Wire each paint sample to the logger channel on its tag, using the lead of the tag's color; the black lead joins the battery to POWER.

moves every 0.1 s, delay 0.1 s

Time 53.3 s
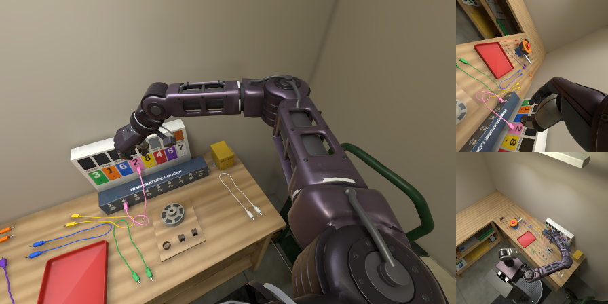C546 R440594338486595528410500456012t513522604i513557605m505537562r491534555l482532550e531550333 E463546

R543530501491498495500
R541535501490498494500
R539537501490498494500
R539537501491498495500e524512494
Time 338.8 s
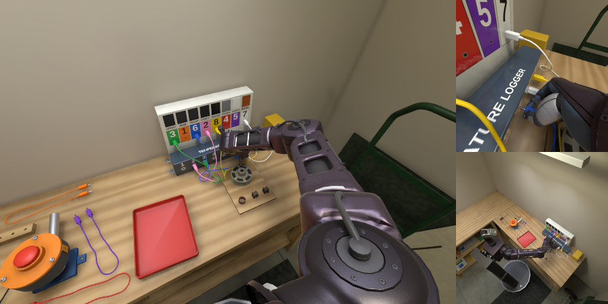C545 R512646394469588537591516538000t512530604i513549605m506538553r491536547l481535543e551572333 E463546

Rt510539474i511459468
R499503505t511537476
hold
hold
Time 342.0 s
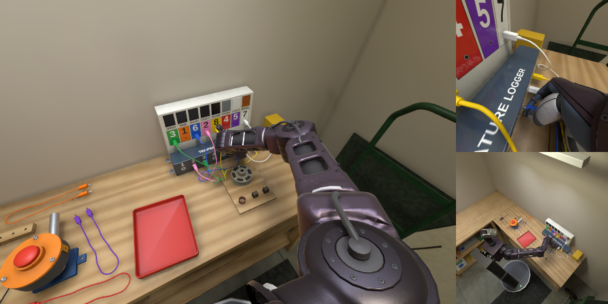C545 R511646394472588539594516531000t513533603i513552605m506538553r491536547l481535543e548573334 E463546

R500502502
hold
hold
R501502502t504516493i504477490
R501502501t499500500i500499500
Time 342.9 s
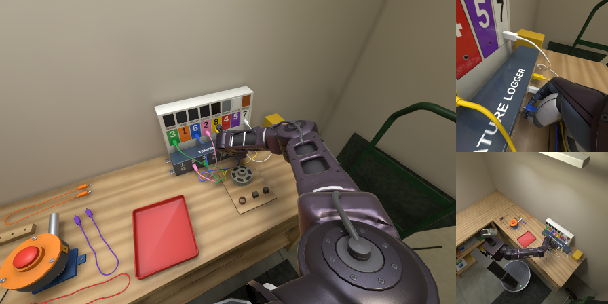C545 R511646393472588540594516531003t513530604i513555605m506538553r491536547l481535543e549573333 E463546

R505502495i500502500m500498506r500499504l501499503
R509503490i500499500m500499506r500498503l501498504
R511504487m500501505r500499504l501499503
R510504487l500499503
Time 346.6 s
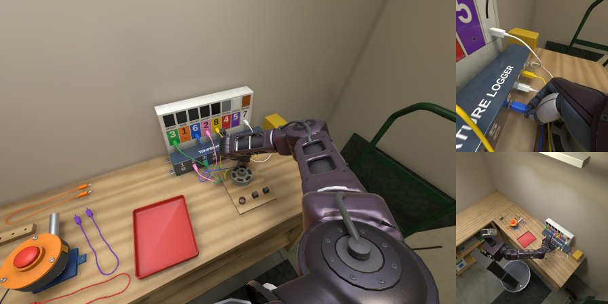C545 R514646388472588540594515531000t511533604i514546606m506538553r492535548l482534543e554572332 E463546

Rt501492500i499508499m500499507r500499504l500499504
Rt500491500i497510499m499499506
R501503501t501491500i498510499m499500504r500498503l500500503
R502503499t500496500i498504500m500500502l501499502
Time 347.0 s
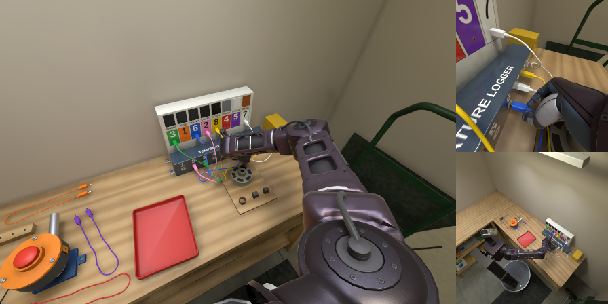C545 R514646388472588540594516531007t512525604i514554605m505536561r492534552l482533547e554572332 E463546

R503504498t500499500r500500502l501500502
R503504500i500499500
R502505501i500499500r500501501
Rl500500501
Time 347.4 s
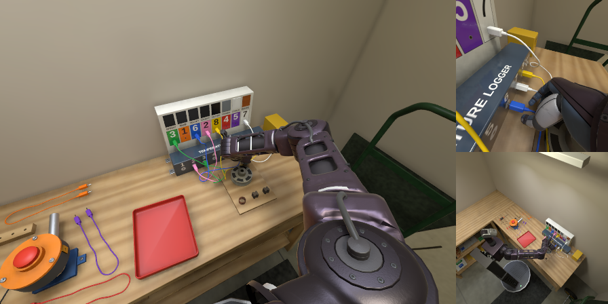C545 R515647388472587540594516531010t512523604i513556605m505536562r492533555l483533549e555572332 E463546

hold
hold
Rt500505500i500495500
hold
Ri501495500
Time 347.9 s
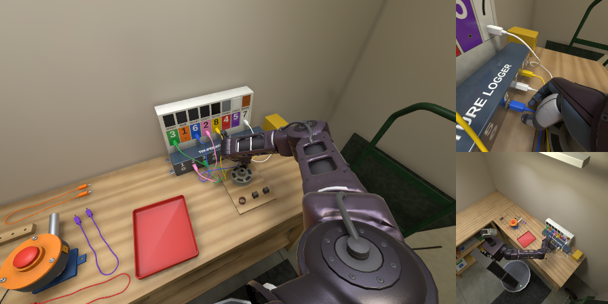C545 R515647387472588540594516531007t513525604i513554605m506536562r492534555l482533550e555572332 E463546

Rt500504500i501495500
Rt500504500i501495500
Rt500504500i500495500
Rt500504500i500495500
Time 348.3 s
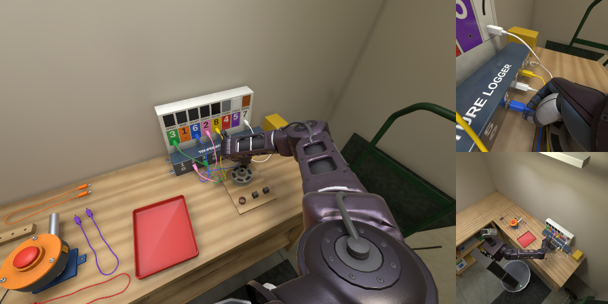C545 R515647387472588540594516531000t513530604i514548606m505536562r492534555l482533550e555572332 E463546

Rt500500499i500495500
Rt501505498i501494497m500500499l500500499
Rt501510496i502490495m500500498r500500498l500500498
Rt502515495i503486494m500500497
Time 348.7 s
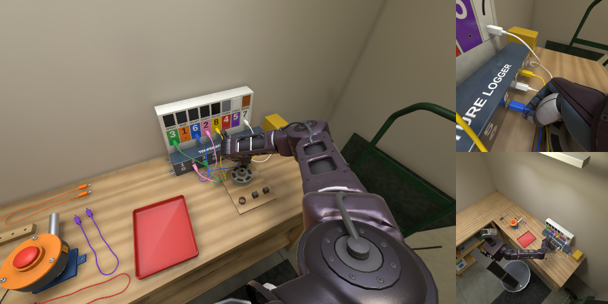C545 R515647387472588540594516531000t513530604i514544605m506536562r492534555l482533550e555572332 E463546

Rm500500497r500500497l501500498
Rt501508498i499493498m500500497l501500498
Rt501508498i496493497m500500497r500500498
Rt502510497i497491496r500500498l500500498
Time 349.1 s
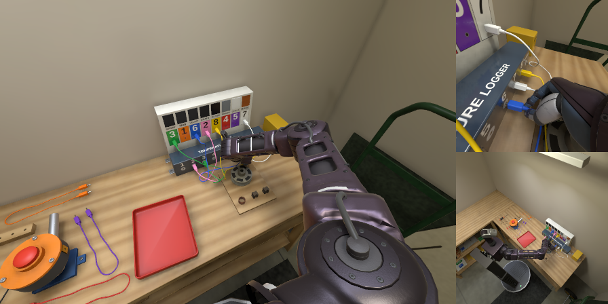C545 R515647387472588540594516531000t511534603i517542605m506536558r492534552l483533547e555572332 E463546

Rt503507498i499492497m500500497r500500498l500500498
Rt504509497i501491496r499500498
R500501502t504511496i502488495m500500498r499500498l500501498
Rt504512495i502487494m500501498r500501498
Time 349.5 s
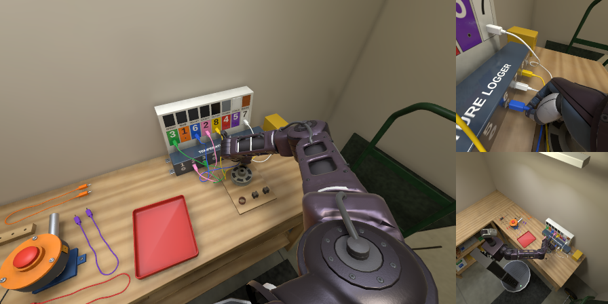C545 R515647387472588540594516531000t510535603i515542605m506536555r492534550l482533545e555572332 E463546

Rt504514495i500485493
R497500505t504513494i499485492r500501499l500501499
R494499509
R493499511i502484492r499501499
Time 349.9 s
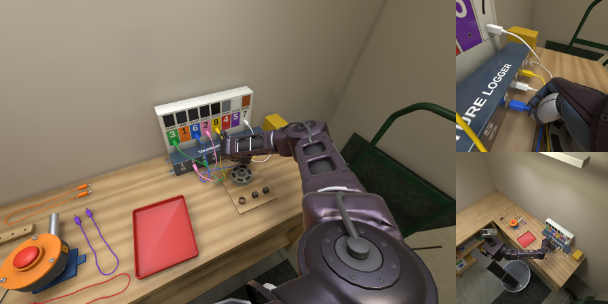C545 R515647388473588539594515531000t508538602i515542605m506537553r492535548l482534543e554573332 E463546

R491499512
R491500512r500501499
R491500512t508511496
R492500512
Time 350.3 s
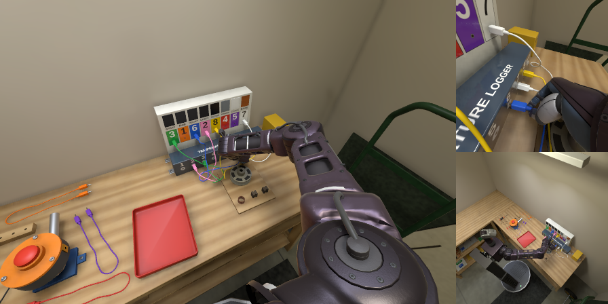C545 R513647390473588539594515530000t506539601i514543605m506537553r492535547l482535543e551573334 E463546

hold
hold
R490501514
R488502516
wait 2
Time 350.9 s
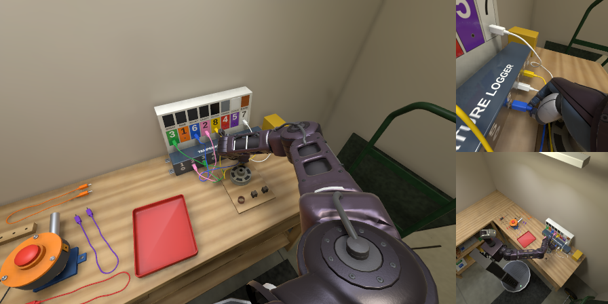C545 R513647391474588539594515530000t505540601i514544605m506537553r492536547l482535543e550574334 E463546

hold
R491499511
hold
hold
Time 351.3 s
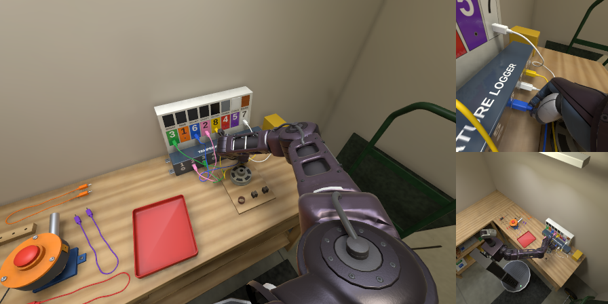C545 R512648391474588539594515530000t505541601i514544605m506537553r492536547l482535543e549574334 E463546

R488498514
R486498516
R486498517
R488498516
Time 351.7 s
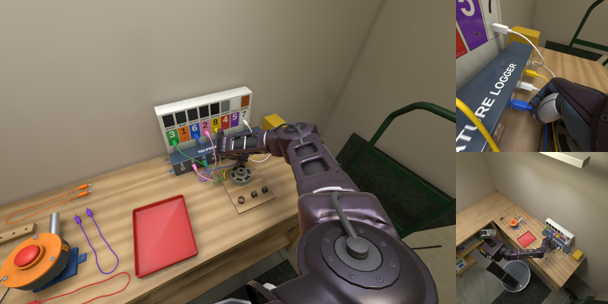C545 R512648391474588539594515530000t505541600i514545606m506537553r492536547l482535543e548575334 E463546

R493499511
R499499505
R501500503
R500500502
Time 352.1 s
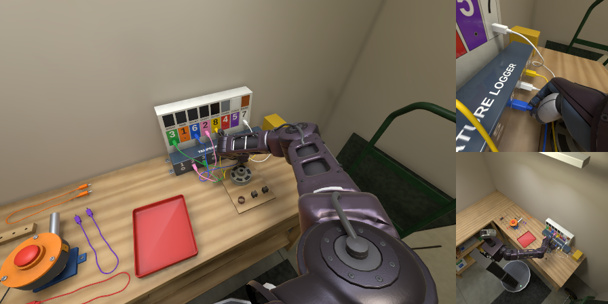C545 R513648390473588539594515530000t505541601i514544605m506537553r492536547l482535543e550574333 E463546

R499499502
hold
hold
R499501502
R500501502t507503499i502491496m500500502r500500501l500500501e495494503
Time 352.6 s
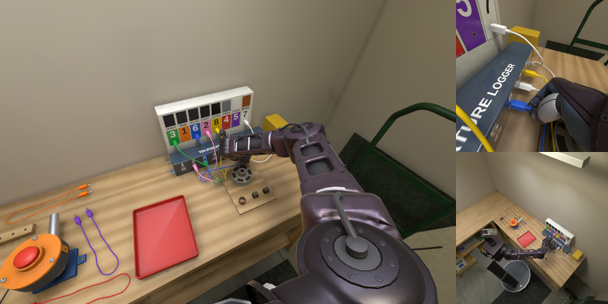C545 R514648389473588539594515531000t506541601i514543605m506537553r492536547l482535543e553574332 E463546

R500501501t506490502i500504499m500499506r500499503l500499502
R500499501t505483503i498514500m500499507r500498507l501498506
R503490497t506482503i498515501m500500505r500499505l500499504
R507480492i498513501m500500502
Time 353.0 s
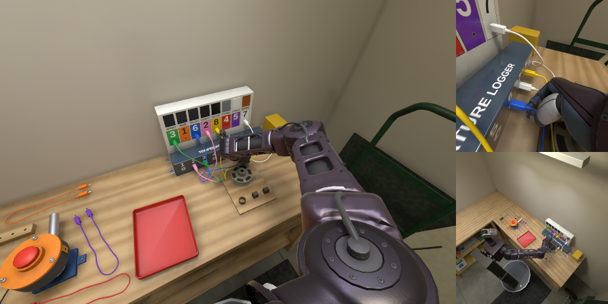C545 R514648389472587540594516531000t510532603i514547604m506536558r492534550l482533546e553573332 E463546

R509471489t501495500i500505500m500500502r500500502l500500501
R509465489t500499500i500501500l500500501
R507458490i500499500m500500502r500500502l500500501e514470501
R506456490l501500501e509456503
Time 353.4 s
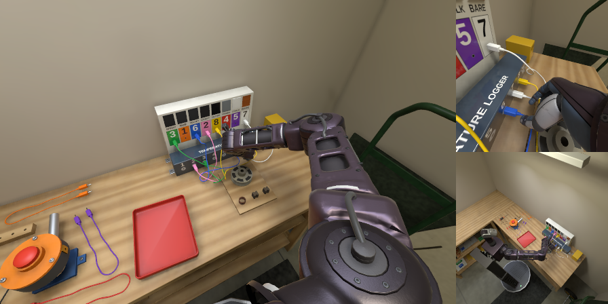C545 R517636385472587540594516531014t513521604i513558605m506536561r492534554l482533549e561566331 E463546

R505462491t500501500i500499500e502455504
R505472493
R504485497l500500501
Re493488502
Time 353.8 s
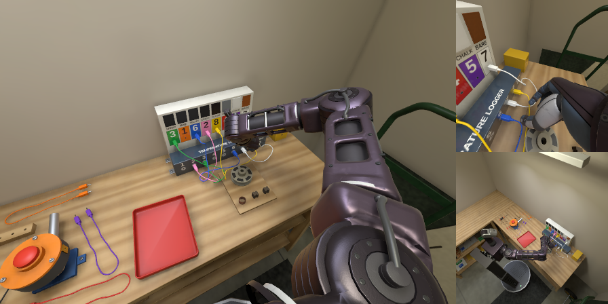C545 R518619381472587540594516531013t513521604i513558605m506536562r492534555l482533549e566552331 E463546

R501501502
hold
hold
B501503500
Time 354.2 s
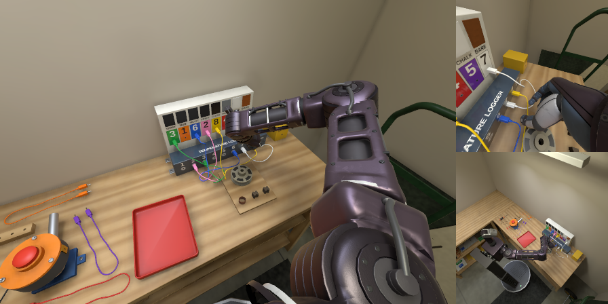C545 R519618380472588540594515531012t513522604i513557605m506536563r492534555l482533550e566549331 E463546

B502511500
B504522500
B506533500
R497500499500500500500 B508542500
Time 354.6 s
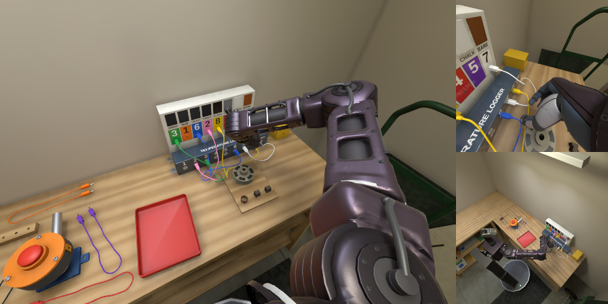C545 R518618380472588539594516531012t513522604i513557605m506536563r492534555l482533550e564549330 E463546

B509550500
B510557500
B511561499
B512562499
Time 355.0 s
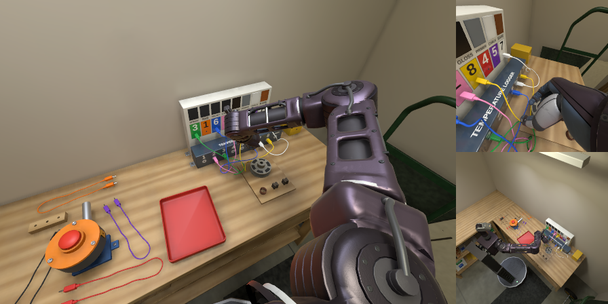C545 R518618380472588539594516531012t513522604i513557605m506536563r492534555l482533550e566549331 E463546

B512563500
B512560500
B510556500
B508550500
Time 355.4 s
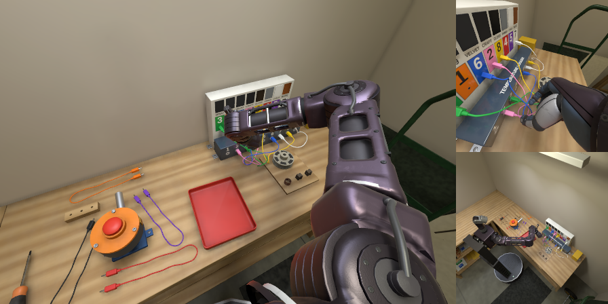C546 R517618376472588539594516531012t513522604i513557605m506536563r492534555l482533550e564548325 E463546

B507543500
B507534500
B505523500
B502511500
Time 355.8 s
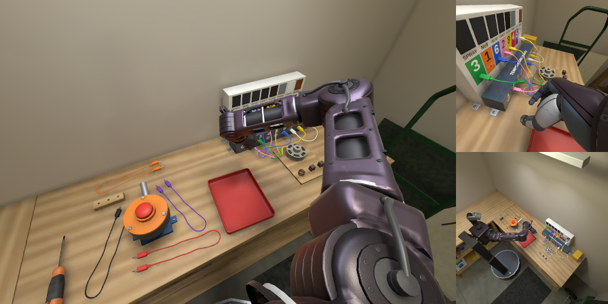C546 R514617377472588539594516531012t513522604i513557605m506536563r492534555l482533550e561548329 E463546

hold
hold
hold
hold
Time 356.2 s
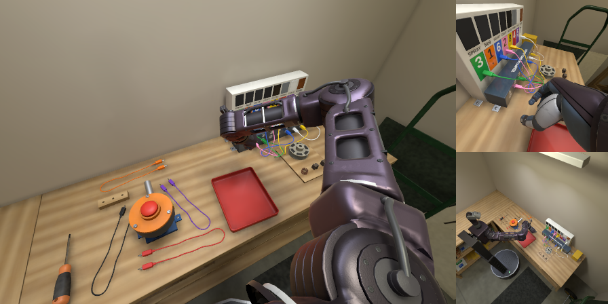C546 R514617377472588539594516531012t513522604i513557605m506536563r492534555l482533550e559548328 E463546

hold
hold
hold
R500499499500499500500
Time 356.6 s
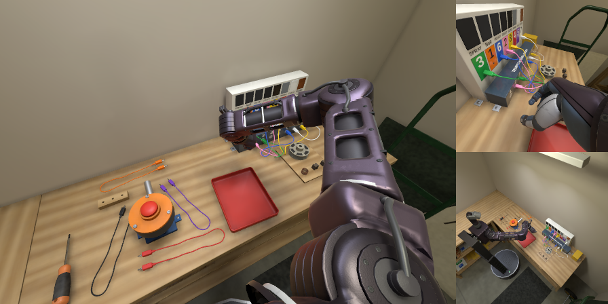C546 R514617377472588539594516531012t513522604i513557605m506536563r492534555l482533550e559548328 E463546

R497499499499493499500
R495499498497485498500
R494499498496479497500
R493499498495474496500
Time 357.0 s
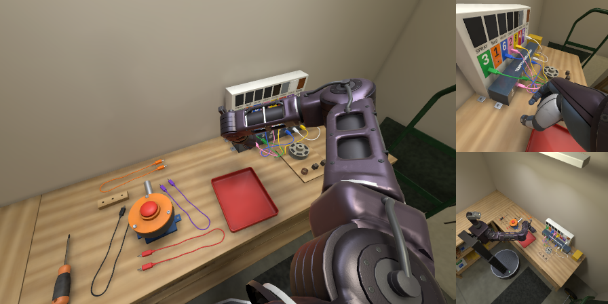C546 R513617377469589535590515540012t513522604i513557605m506536563r492534555l482533550e560548327 E463546

R491499498495473495500
R491499498496473494500e506497497
R490499498496472494500
R490499497496472494500
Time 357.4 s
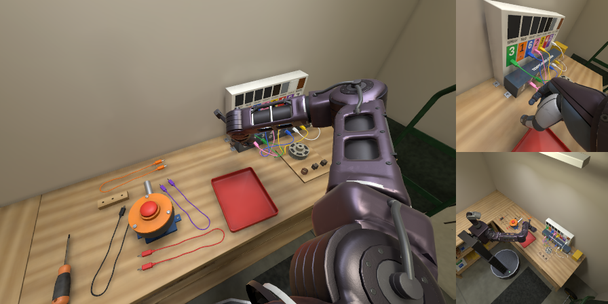C546 R509617376466593516570514570012t513522604i513557605m506536563r492534555l482533550e563547326 E463546

R491499497497472494500
R491499497498473494500
R490499497499473493500
R489499497500472493500e503505499
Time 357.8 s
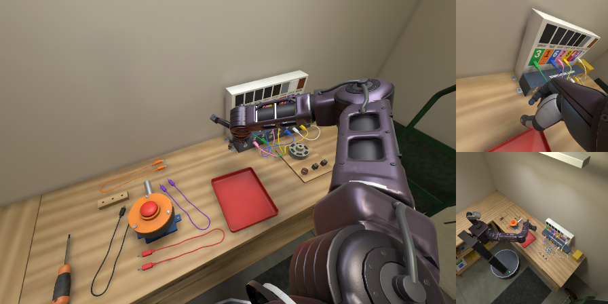C546 R506617374472596499539513591012t513522604i513557605m506536563r492534555l482533550e565546325 E463546

R490499497500472493500e503507499
R491499497500473493500e500503500
R490499497501473493500e498499501
R489499496502472493500e495496502
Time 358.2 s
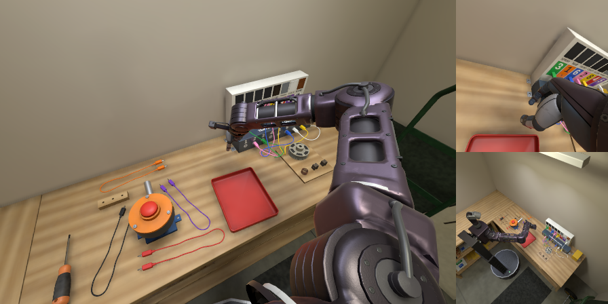C546 R502618373484598490502511599012t513522604i513557605m506536563r492534555l482533550e565548325 E463546

R489499496503472493500e496498502
R489499496504473494500e497497501
R490500495504473494500
R490499495504472494500
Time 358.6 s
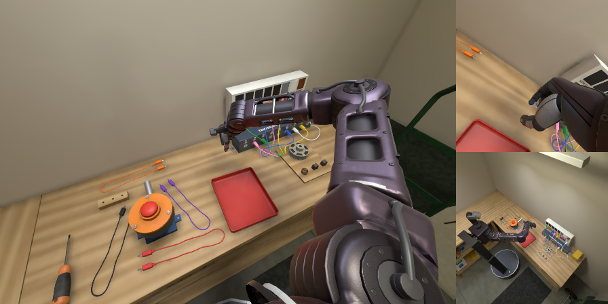C546 R498617372498599490464509593012t513522604i513557605m506536563r492534555l482533550e564546326 E463546

R489500495505473495500e499505501
R488501495506473495500
R488503494506472496500
R486505493506472496500
